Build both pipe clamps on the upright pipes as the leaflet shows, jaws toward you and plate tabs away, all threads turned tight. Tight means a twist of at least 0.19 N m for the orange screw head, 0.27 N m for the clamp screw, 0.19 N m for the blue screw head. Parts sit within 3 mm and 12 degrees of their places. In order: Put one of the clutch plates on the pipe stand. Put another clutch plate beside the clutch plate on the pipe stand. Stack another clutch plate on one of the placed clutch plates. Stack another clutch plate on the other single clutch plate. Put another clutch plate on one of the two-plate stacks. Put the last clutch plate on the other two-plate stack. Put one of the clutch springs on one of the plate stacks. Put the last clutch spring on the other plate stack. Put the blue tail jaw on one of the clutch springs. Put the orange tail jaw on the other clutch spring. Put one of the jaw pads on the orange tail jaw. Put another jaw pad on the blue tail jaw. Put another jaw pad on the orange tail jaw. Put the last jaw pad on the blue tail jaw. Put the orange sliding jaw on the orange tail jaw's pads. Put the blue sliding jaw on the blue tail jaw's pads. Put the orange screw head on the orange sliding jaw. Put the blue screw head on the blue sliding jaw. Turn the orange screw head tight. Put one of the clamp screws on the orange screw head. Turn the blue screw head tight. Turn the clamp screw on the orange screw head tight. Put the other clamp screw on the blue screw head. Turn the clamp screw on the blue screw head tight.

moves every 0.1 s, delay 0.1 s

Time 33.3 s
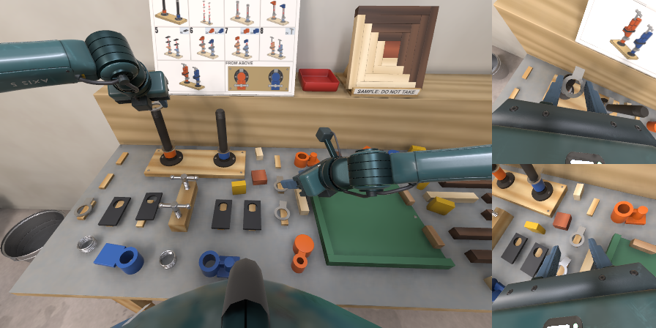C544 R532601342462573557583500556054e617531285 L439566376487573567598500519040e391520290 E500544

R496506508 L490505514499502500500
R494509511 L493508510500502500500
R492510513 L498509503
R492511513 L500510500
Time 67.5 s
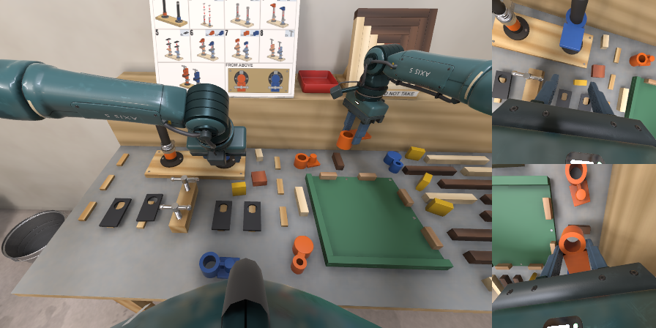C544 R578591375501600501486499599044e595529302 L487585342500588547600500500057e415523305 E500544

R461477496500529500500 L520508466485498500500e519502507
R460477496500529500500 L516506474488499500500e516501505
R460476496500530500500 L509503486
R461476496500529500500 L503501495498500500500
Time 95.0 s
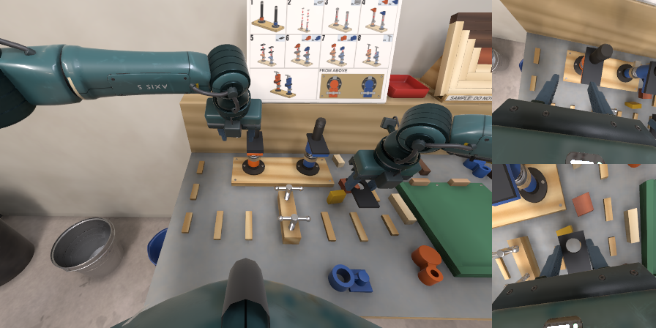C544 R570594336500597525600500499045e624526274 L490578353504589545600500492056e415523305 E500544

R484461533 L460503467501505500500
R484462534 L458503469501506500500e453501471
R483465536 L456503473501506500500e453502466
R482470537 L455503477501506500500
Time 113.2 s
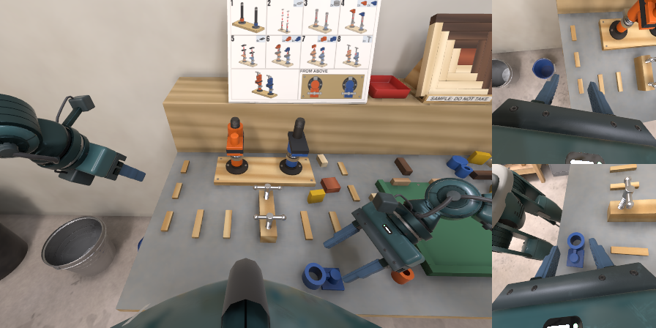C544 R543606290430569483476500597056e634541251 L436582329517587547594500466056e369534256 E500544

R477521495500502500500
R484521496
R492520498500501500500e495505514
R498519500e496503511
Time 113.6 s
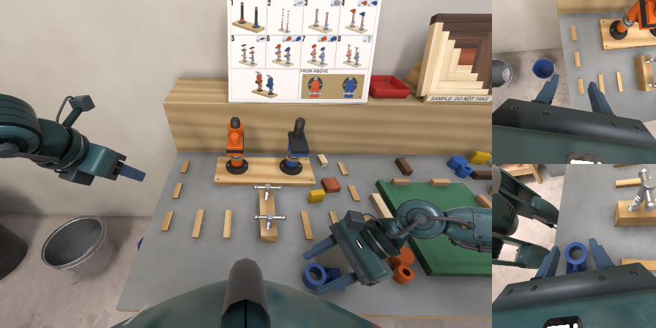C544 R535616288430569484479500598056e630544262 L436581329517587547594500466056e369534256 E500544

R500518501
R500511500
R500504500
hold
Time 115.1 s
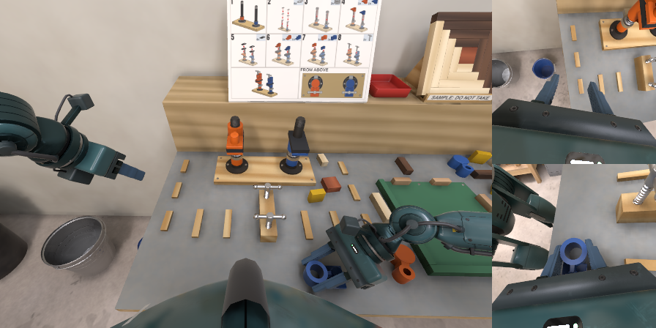C544 R535614289430570485480500598042e631543262 L436581329517587547594500466056e369534256 E500544

R489458523500512500500
R486462532500516499500
R483467537500518500500e493484515
R483469539500519500500
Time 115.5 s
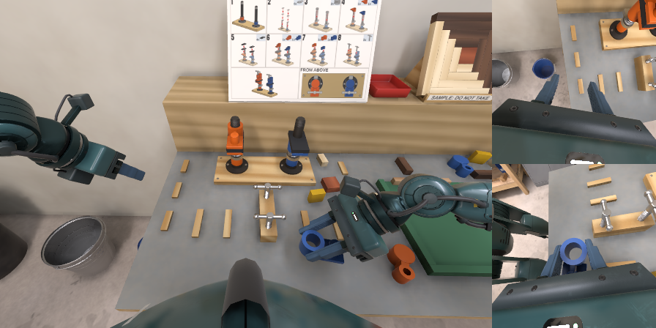C544 R529598302428570501502500600042e630537264 L436581329517587547594500466056e369534256 E500544

R483469539500519500500
R484471538500519500500
R484472539500520500500
R484472539500520500500
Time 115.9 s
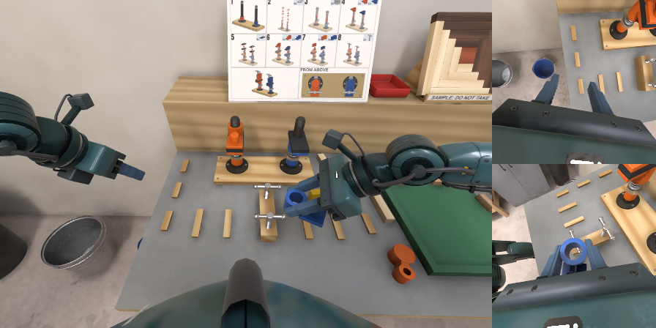C544 R522587317431570519526500596042e626531272 L436581329517587547594500466056e369534256 E500544

R485474538500519500500
R485475538500519500500e479479523
R485477538500520501500e476480523
R485478538500520501500
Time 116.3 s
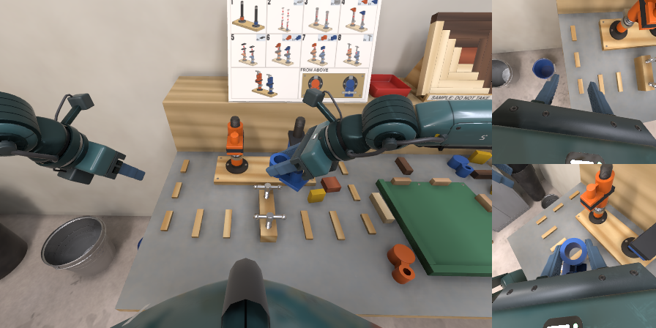C544 R515576334439570538553500585042e617523282 L436581329517587547594500466056e369534256 E500544

R486480537500519500500
R486481537500520500500
R486482537500520500500e468487521
R486483537500519500500e466486519
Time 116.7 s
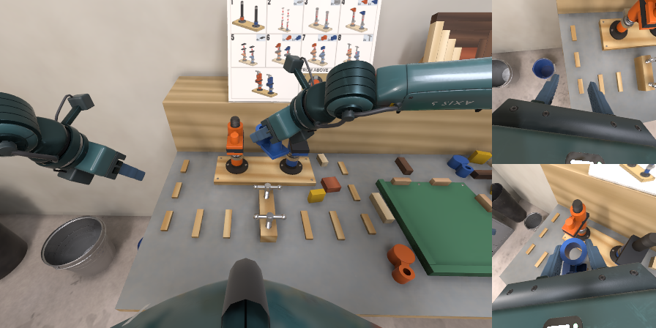C544 R509567350453570554575500566042e605517292 L436581329517587547594500466056e369534256 E500544

R487484537500519500500e464488518
R487484536500520500500e462490517
R487485535500519500500e461491515
R488487531500517500500e464492511
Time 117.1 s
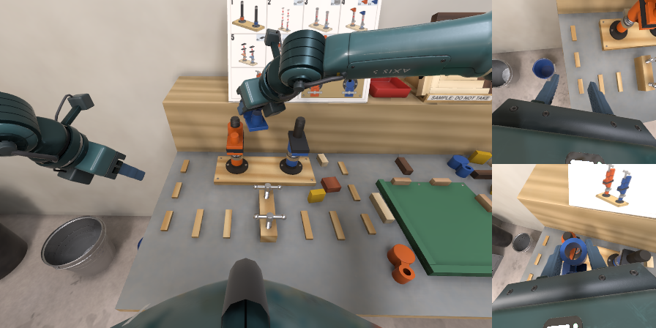C544 R502560369472569567592500539042e585511302 L436581329517587547594500466056e369534256 E500544

R491489525499514501500
R496493514499508500500
hold
R501500499500500500500
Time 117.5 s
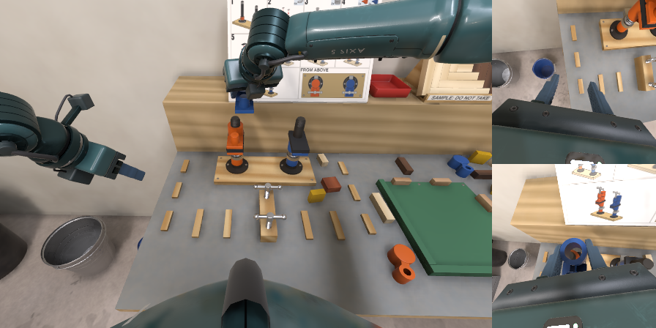C544 R499557376481570569597500526042e576509304 L436581329517587547594500466056e369534255 E500544

hold
hold
B500497500
B500491500
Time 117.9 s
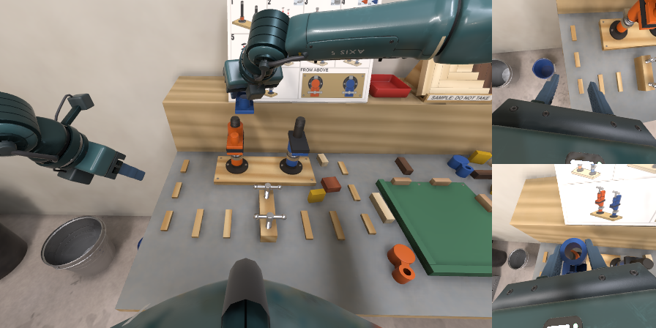C544 R499557376481570569596500526042e576509304 L436581329517587547594500466056e369534255 E500544

B500484500
B500478500
B500473500
B500469500
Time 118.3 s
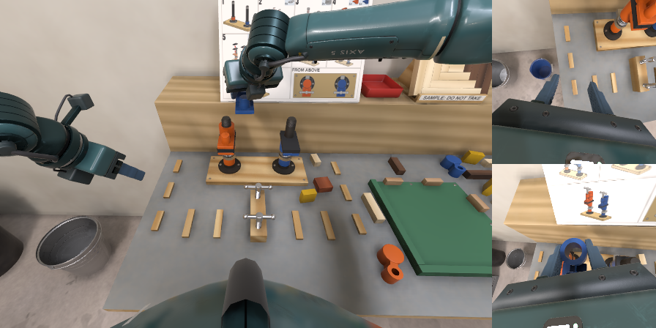C544 R499557376481570569596500526042e577509304 L436581329517587547594500466056e369534255 E500544

B500467500
B499466500
B499467500
B500469500
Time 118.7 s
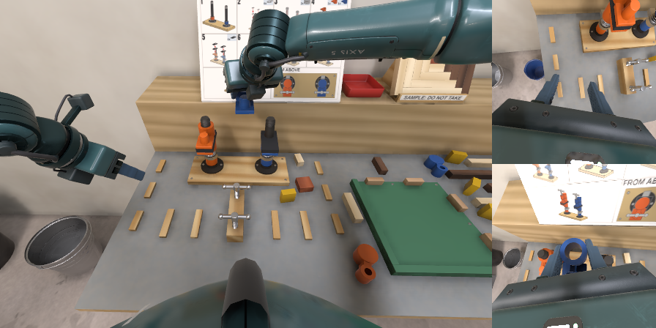C544 R499557376481570569596500526042e575509304 L436581329517587547594500466056e367534255 E500544

B500471500
R500499500 B500475500
B500481499
B500486499
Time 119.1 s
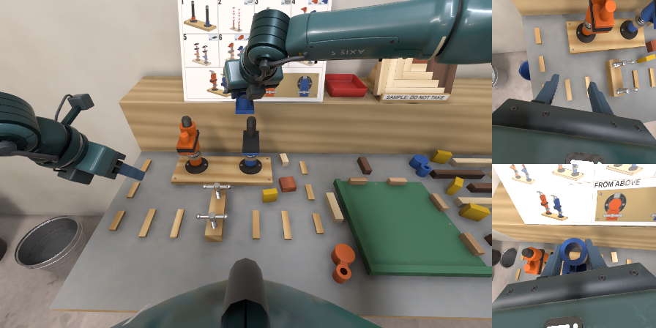C544 R499557376481570569596500526042e575509304 L435581329517587547594500466056e367534255 E500544

B500493500
hold
hold
hold
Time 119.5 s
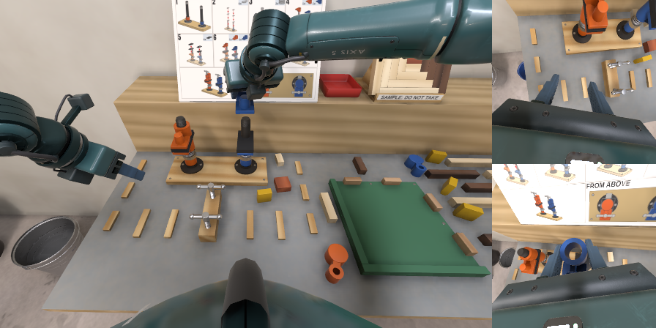C544 R500557376481570569596500526042e577509304 L436581329517587547594500466056e369534256 E500544

hold
hold
hold
hold
R495507488 L514503496500502500500
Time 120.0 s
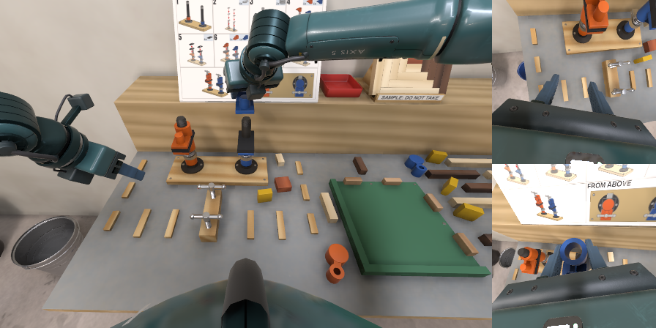C544 R500557376481570569596500526042e577509304 L436581329517587547594500466056e369534255 E500544

R490516476500501500500 L529506491499504500500
R488519474 L540508487499506501500
R489515478500501500500 L547510486499507501500
R494509486 L551511485499507501500e521494544
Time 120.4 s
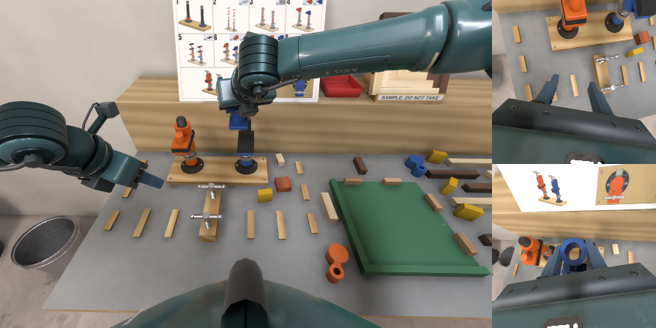C544 R495565366482570570597500525042e575510305 L452585324520587544591500459056e374533268 E500544

L550510485499507501500e526495545
L550510485499507501500e532497546
L550511485499508500500e538499544
L550511484499508500500e543500542
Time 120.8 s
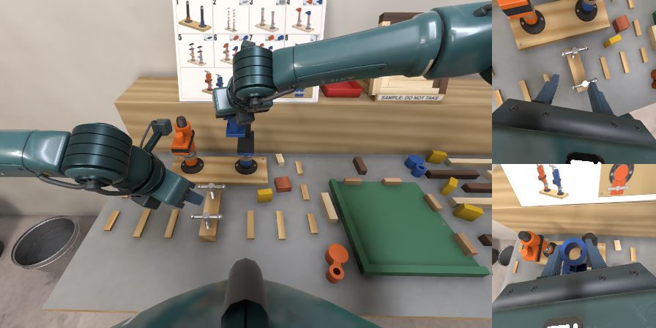C544 R494566365482570570597500525042e574511306 L474589318523588541586501449056e388531288 E500544

L550511484499507501500
L551510485499507501500
R500499499 L550510485499507500500
L549510485499508500500e552505524
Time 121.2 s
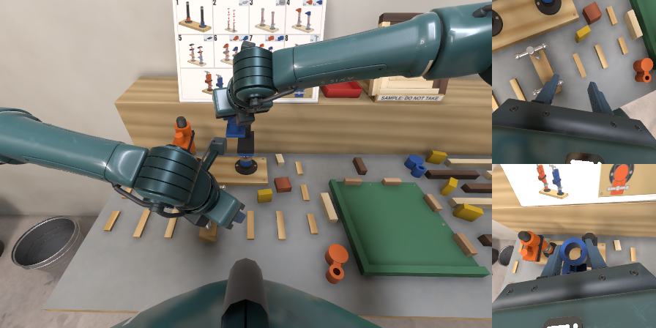C544 R494566365482570570597500525042e574511306 L496594311526589537580501440056e409534304 E500544

L549510485499508501500e554505520
L549510485499507501500e552507516
L550510484498507500500e552509511
L550510485499507500500e551509507
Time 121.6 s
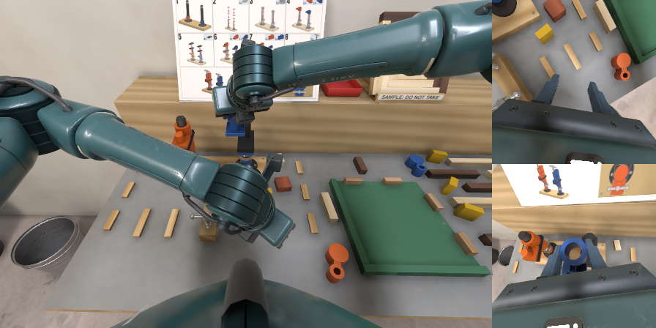C544 R494565365482570570597500525042e574510306 L518599305529590532573501431056e433536312 E500544

L550511484499508500500e552509502
L550510485499508500500
L547510485499507500500
L539508488499506500500
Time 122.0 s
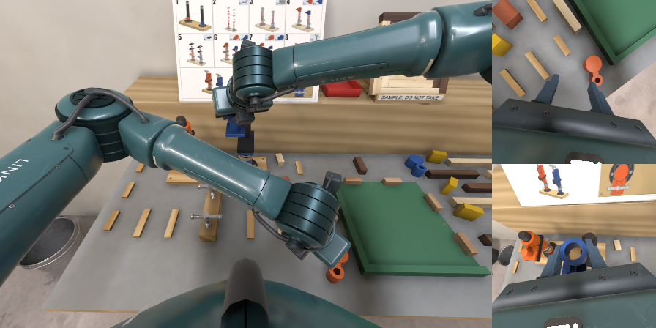C544 R494565365482570570597500525042e574511306 L538603299531591527566500425056e450539312 E500544

L529506491500505500500
L515502496
L505500499
L500500500500500500500
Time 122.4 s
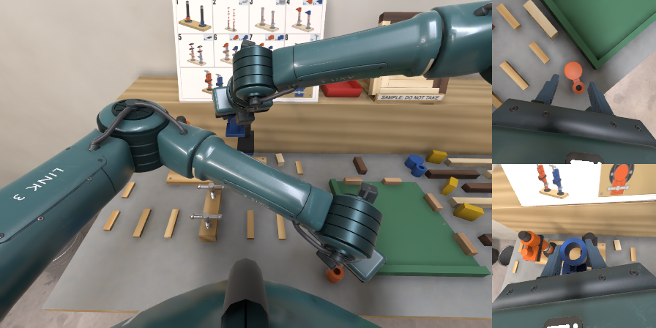C544 R494565365482570570597500525042e574511305 L548605296532591525561500421056e463542310 E500544

hold
R501499501
R504500507 L502503502
R508501514500501500500 L505506505
R510502518 L507510507
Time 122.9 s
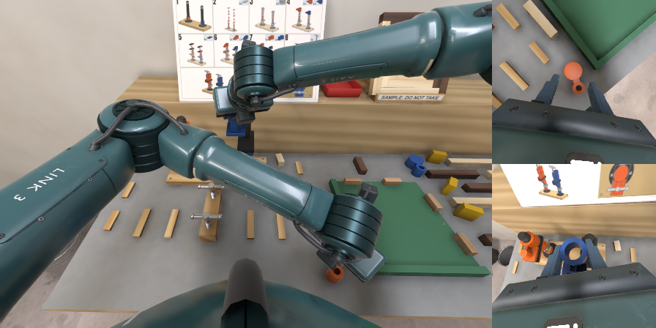C544 R496566367482570570597500525042e575512306 L549606297532591525561500421056e464543310 E500544

R511502519500501500500 L508512508
R510502517e502502500 L508512507
R508502514500501501500e501501500 L506512505
R504503508 L504510503
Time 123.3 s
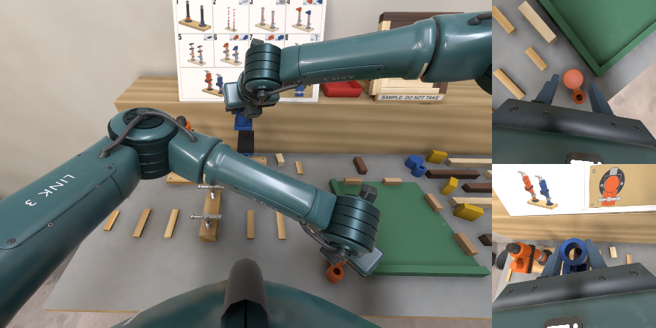C544 R500567374483570570597500523042e576513306 L552610300532591525561500421056e465545309 E500544

R502506502 L503508502
R500508499 L502508502
R500509499 L501509501
R500511499 L500509500
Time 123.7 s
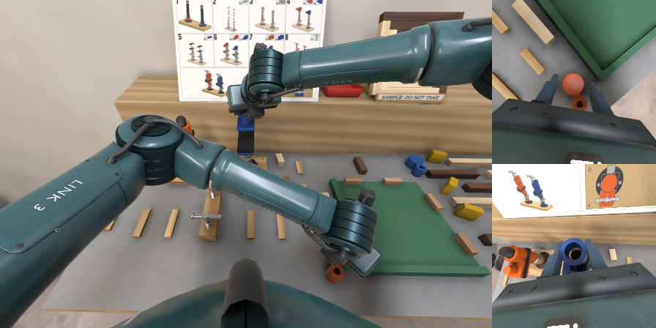C544 R501570376483569570597501523042e576515307 L553615301532591525561500421056e466548308 E500544

R500513499 L500509500
R500519499 L500508500
R499523499 L500508500
R500520499 L500508500
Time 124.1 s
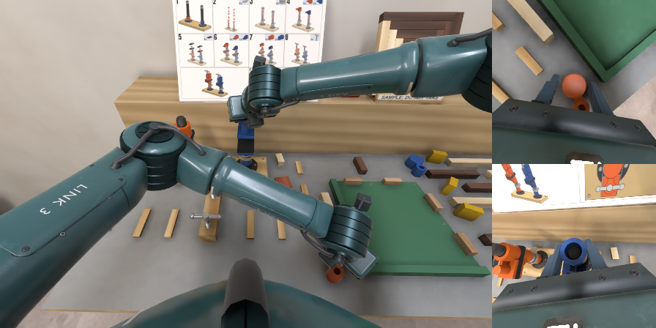C544 R501577376483569570597500523042e576518308 L553619301532591525561500421056e467550308 E500544

R500512499 L500507499
R500505499 L500504499
hold
hold
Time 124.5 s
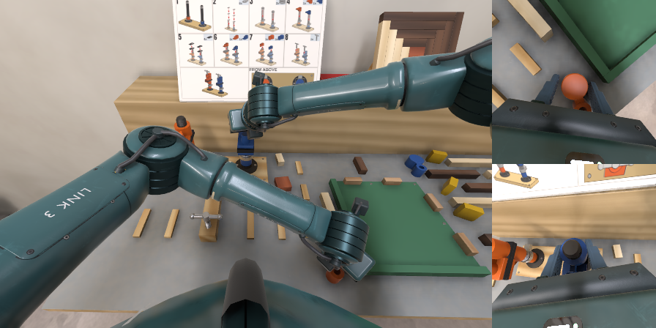C544 R501583376483569570597500523042e575522309 L553622301532591525561500421056e467552307 E500544

R500500500500500500517 L500500500500500500479
hold
R500500499
hold
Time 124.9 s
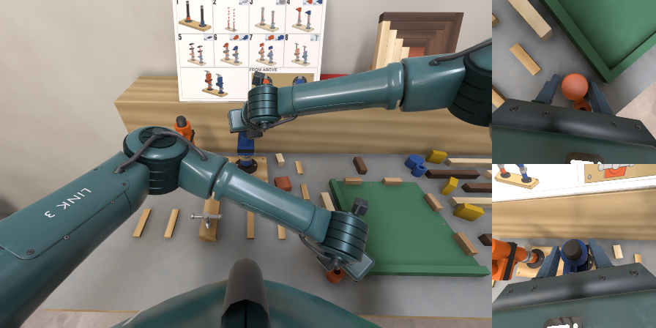C544 R501583376483569570597500523058e575522309 L553622301532591525561500421056e467552308 E500544

hold
hold
hold
hold
R503490489e506489496
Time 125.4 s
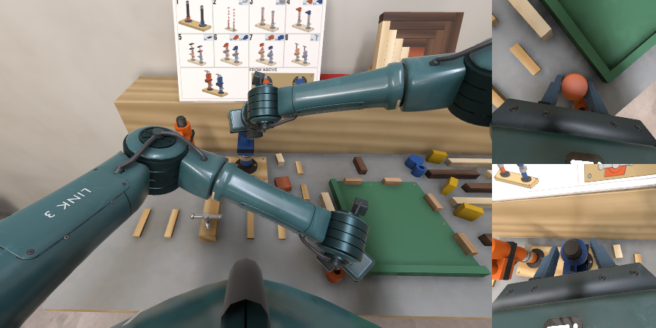C544 R501583376483569570597500523059e575522309 L553622301532591525561500421044e467552308 E500544

R507479478500500500497e513481492
R514474468500501500500e521478488
R520476461500503499500
R525479458499504499500
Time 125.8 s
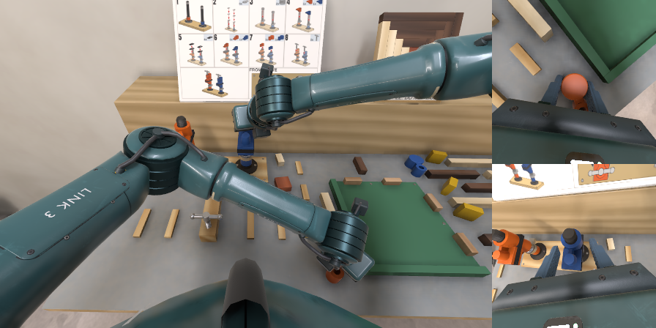C544 R505575365484569570598500522056e581516306 L553622301532591525561500421044e467552308 E500544

R529482458499504500500
R535486462499505500500e532487478
R540489467498506500500e534489475
R546494474498507500500e537497473
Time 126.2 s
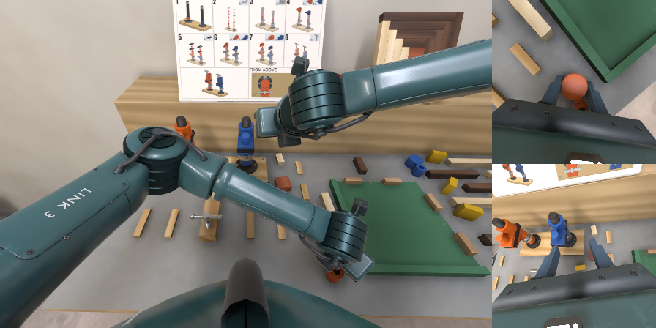C544 R521567346490570570599501514056e598508294 L553622301532591525561500421044e467552308 E500544

R551499480498508499500e539504471
R554504486497508499500e539509468
R555506491497509500500e540513465
R555507494498509500500e536518464
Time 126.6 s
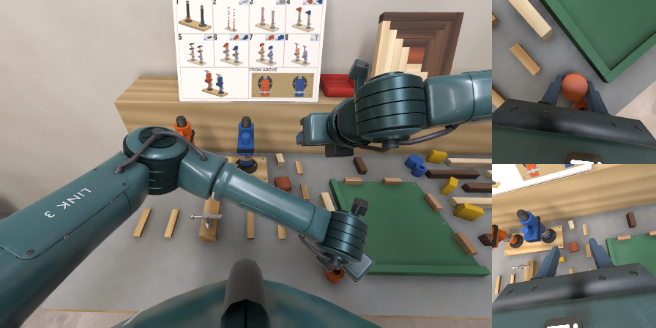C544 R541567340497572569600501504056e611510284 L553622301532591525561500421044e467552308 E500544

R554508496498508500500e533521462 L500497500
R554510498498508500500e528522462 L500484500
R555510500498509500500 L498470501
R554510501498509499500 L487462508499498500500
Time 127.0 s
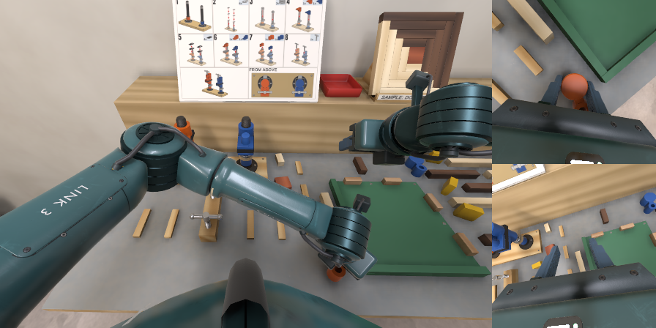C544 R565571338505574567600501491056e626519267 L553617301532591525561500421044e466550308 E500544

R553512502498508499500 L475461517499496500500e471473510
R553512504498508500500 L466466524500496500500
R553512505499508500500 L461472527500496500500
R552513507499508500500 L459474529500495500500
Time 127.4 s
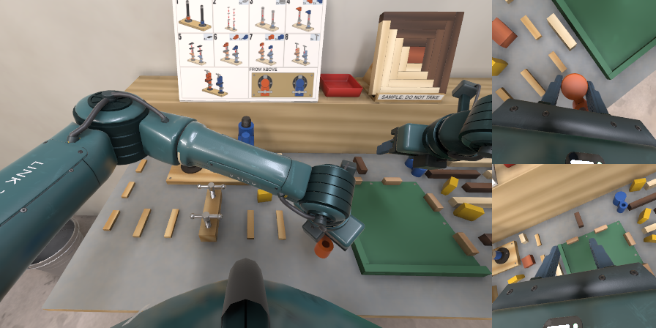C544 R589576339513576564598501479056e633530252 L542602309531591526565500424044e456540311 E500544

R551515509498508500500 L459474529500495500500
R551516512498508500500 L459475528500495500500
R549518514498508500500 L458476529499495501500
R546519519499507500500 L458477529499495501500
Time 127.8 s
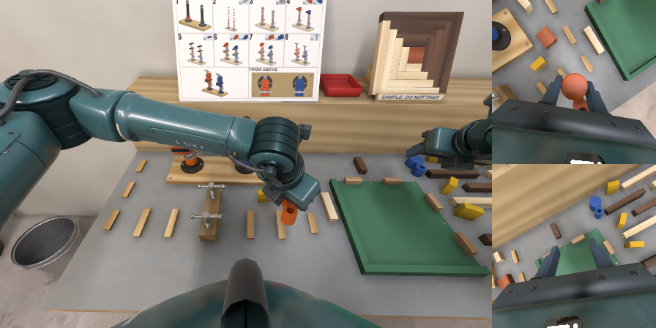C544 R612583344520578560594501467056e635536244 L523591321529591528570500429044e436534312 E500544

R543521524499507500500 L457478529500495500500
R537523529499506500500 L457478530500495500500e462489488
R530524535499505500500 L457480529500495500500e467490487
R526526539499504500500 L456481530500494500500e468494486
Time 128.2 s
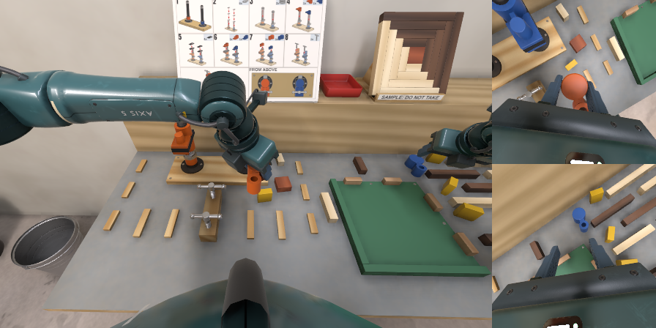C544 R631594357526579555590500457056e633533255 L502581336526592530576500435044e414529306 E500544

R522526538499503500500 L456483530500494500500e472496486
R518521532500503500500 L456485530500495501500e475496486
R513516524500502500500 L456486530500495501500e477497486
R506508514500501500500 L455486531500495500500e480498487
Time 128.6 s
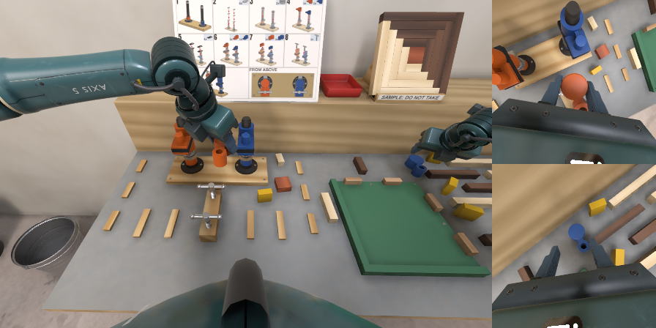C544 R640603371528580553589500454056e626533271 L482574349523592532581500442044e402527300 E500544

L455487530500495500500
L455487530500495500500
L457488529500495500500
R500501500 L464490525500495500500
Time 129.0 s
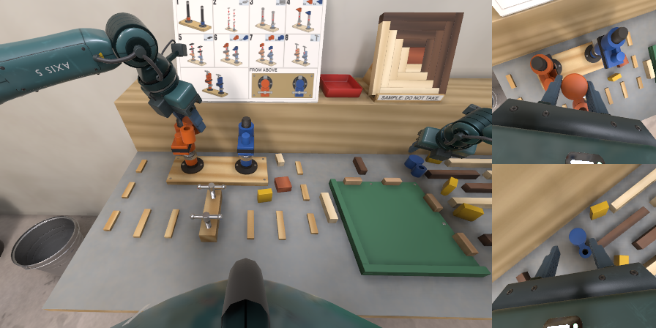C544 R640604372529580553588500453056e626534273 L465570360521592533585500447044e397528296 E500544

L473492518500496500500
L486495509
hold
L500498500
